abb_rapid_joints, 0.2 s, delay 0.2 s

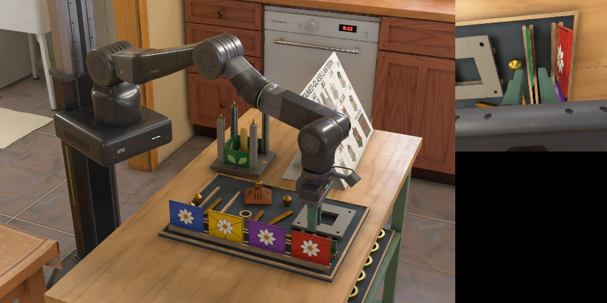R joints -7 82 16 0 82 -15, 832 32 94, 0 0 -100, 38 -93 0, 20. Torso joints 487. Base. Camera 1669 -991 958, -66 59 -46, 67 74 -1
MoveAbsJ [-7.2,81.7,16.2,0.0,82.3,-15.0], vmax, fine, tool0;
g_MoveTo 20.1;
Set_torso [487.1];
Set_base [0.0,0.0,0.0];

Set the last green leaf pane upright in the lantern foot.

MoveAbsJ [-7.3,82.0,16.4,0.0,81.5,-14.9], vmax, fine, tool0;
Set_base [0.0,0.2,0.0];
